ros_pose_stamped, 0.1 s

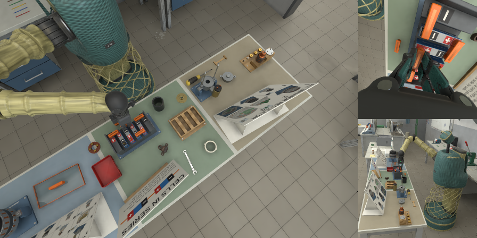R 648 -204 129, -1 -17 -99, 100 -8 0, 15. Base. Camera 1000 -151 960, -23 20 -95, 64 77 1
pose: {position: {x: 0.6485, y: -0.2044, z: 0.1289}, orientation: {x: 0.732, y: 0.676, z: -0.062, w: 0.056}}
gripper: {position: 0.0152}
base: {forward: 0.0000, left: 0.0000, turn_left: 0.000}

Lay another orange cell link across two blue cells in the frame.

pose: {position: {x: 0.6486, y: -0.2048, z: 0.1246}, orientation: {x: 0.732, y: 0.676, z: -0.061, w: 0.056}}
gripper: {position: 0.0000}
